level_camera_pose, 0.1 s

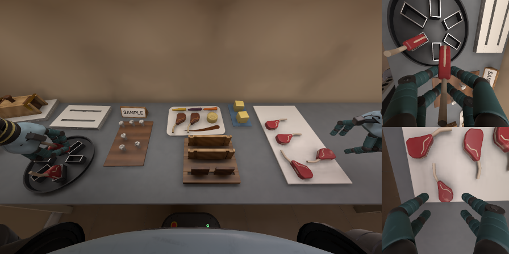R 571 400 248, -4 100 0, 1 0 100, 59, tips 19 -38 131, 19 37 131, -19 38 131, -19 -38 131. L -447 380 217, -3 95 30, 1 -30 96, 16, tips 19 14 130, 19 -18 131, -19 -7 130, -19 4 131. Base. Head 0 52. Camera 529, 0 78 62, 100 0 0
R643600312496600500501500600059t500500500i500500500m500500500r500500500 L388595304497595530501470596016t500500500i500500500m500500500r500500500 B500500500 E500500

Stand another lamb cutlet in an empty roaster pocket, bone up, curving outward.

R646611312500600500508500600059r500499500 L388603304496596529501471596001t500491497i500514494m500514493r500485492 E501500
